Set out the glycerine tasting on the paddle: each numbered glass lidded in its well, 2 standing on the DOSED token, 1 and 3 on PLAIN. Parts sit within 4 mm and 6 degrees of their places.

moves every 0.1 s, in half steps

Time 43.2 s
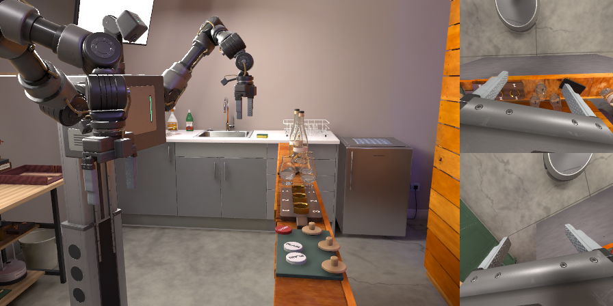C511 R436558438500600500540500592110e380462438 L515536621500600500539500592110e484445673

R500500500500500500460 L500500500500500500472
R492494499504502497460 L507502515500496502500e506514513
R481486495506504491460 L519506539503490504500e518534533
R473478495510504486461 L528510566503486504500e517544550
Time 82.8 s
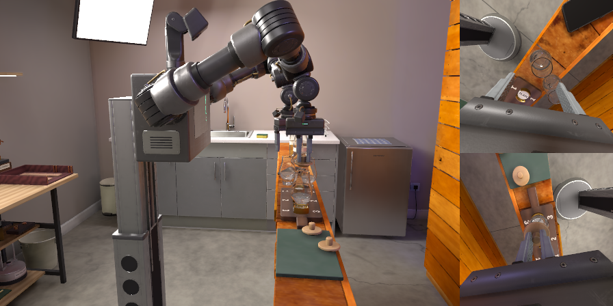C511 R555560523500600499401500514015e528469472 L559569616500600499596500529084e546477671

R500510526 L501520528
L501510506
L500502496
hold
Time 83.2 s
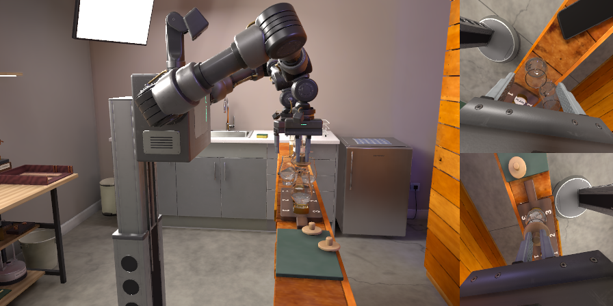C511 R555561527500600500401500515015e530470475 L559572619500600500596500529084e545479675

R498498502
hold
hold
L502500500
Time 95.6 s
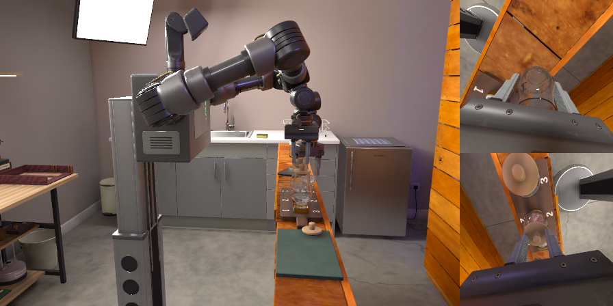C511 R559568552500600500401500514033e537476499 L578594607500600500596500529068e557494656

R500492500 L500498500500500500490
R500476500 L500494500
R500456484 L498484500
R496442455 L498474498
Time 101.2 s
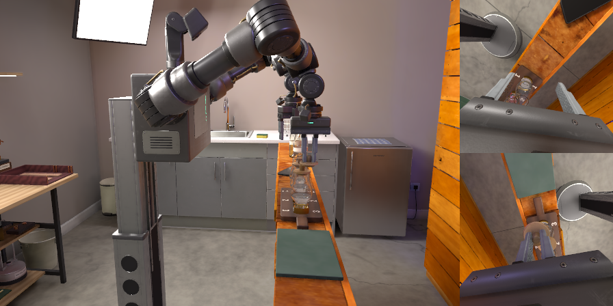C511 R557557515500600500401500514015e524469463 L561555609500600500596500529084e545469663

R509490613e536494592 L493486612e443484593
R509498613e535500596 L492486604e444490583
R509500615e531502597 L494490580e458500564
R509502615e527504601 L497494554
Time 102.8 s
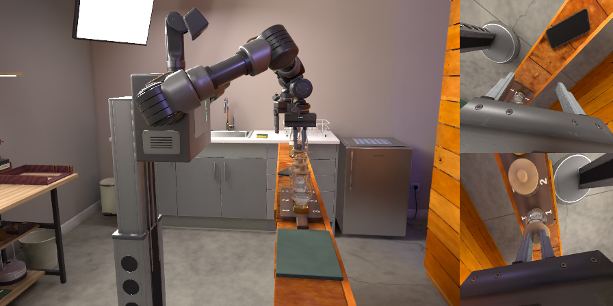C511 R563561578500600500401500514015e534475525 L560553629500600500596500529084e533467683

hold
hold
R500514498
R500528496
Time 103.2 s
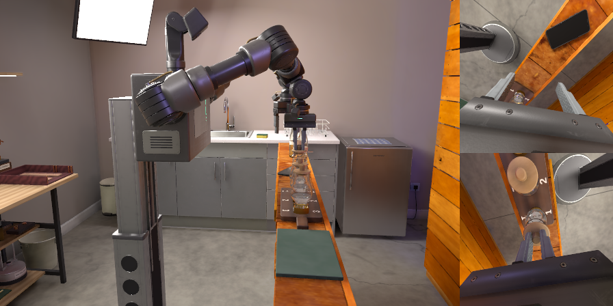C511 R563563578500600500401500514015e534475525 L560553630500600500596500529084e533467683

R500536498
R500530500
R500520500
R498510500500500500518
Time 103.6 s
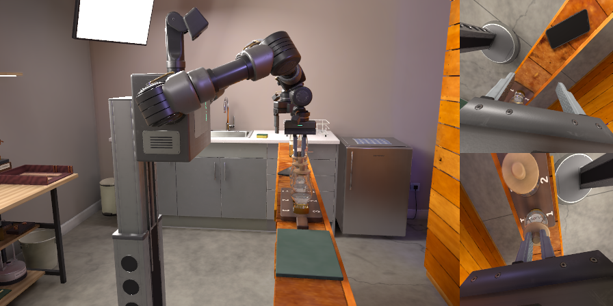C511 R563568578500600500401500514015e536479525 L560553630500600500596500529084e533467683

hold
hold
hold
hold
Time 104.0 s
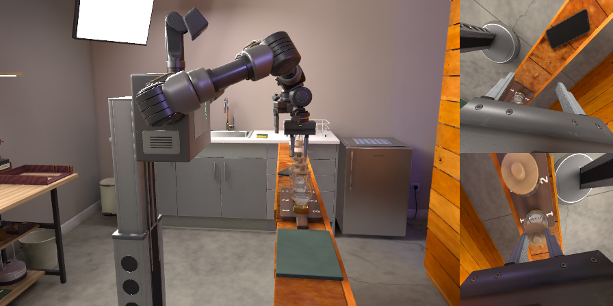C511 R563568578500600500401500514033e536480525 L560553630500600500596500529084e533467683

hold
R500498500
R500488500
R500472498
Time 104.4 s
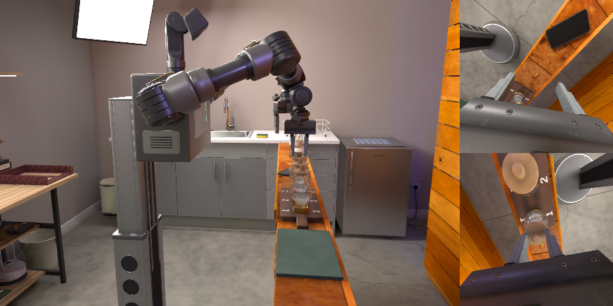C511 R563567578500600500401500514033e536479525 L560553630500600500596500529084e533467683

R495448491e483458492
R488428483500500500540e480446480
R473426463500500500540e482444454
R459436442500500500540
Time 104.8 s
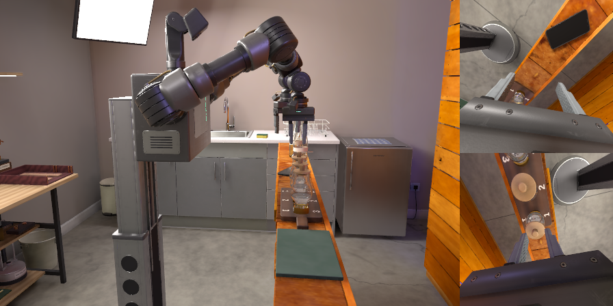C511 R559554574500600500401500514042e533470520 L560553630500600500596500529084e533467683

R452456429500500500540
R453470427500500500531
R463482444
R475488464
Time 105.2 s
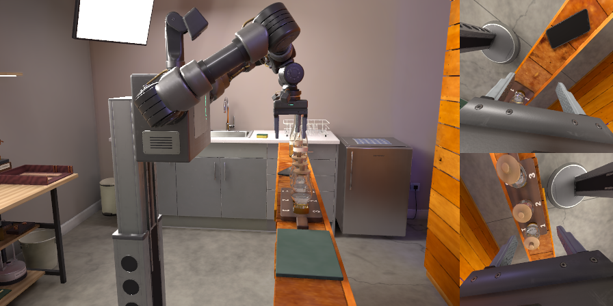C511 R551548561501600500401501514080e531464505 L560553629500600500596500529084e533467683

R487494485
hold
hold
L500500500
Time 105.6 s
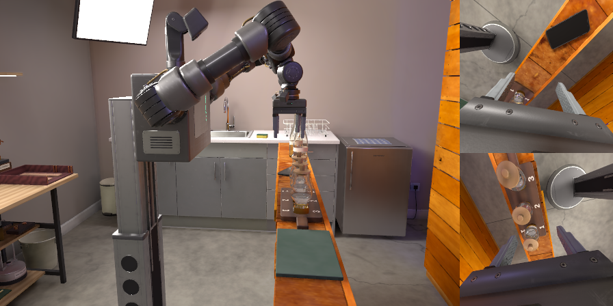C511 R550548560500600500401500514080e531463502 L560553630500600500596500529084e533467683

hold
hold
hold
hold
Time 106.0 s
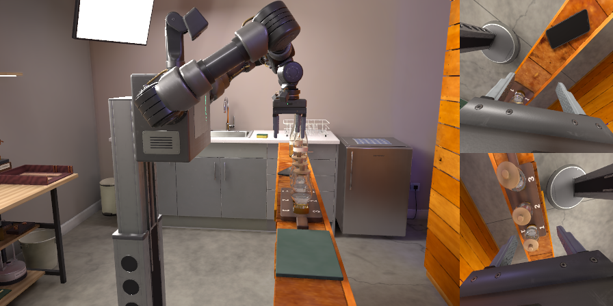C511 R550548560500600500401500514080e531463502 L560553630500600500596500529084e533467683

hold
hold
hold
hold
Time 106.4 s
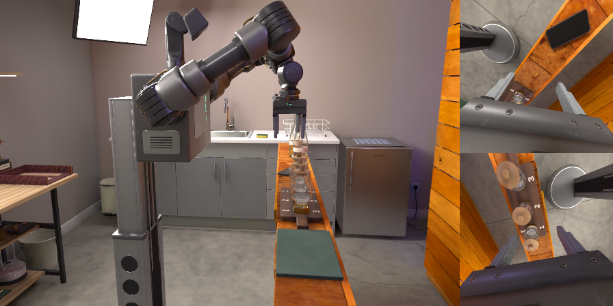C511 R550548560500600500401500514080e531464502 L560553630500600500596500529084e533467683

hold
R500500500
hold
hold
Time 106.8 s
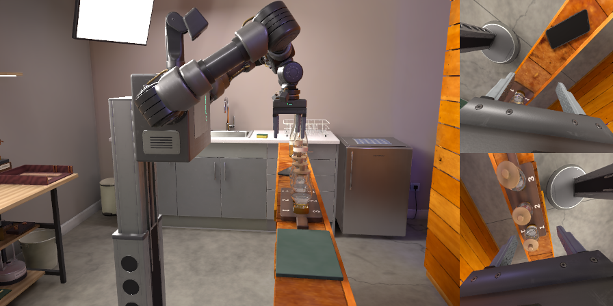C511 R550548560500600500401500514080e531464502 L560553630500600500596500529084e533467683

done
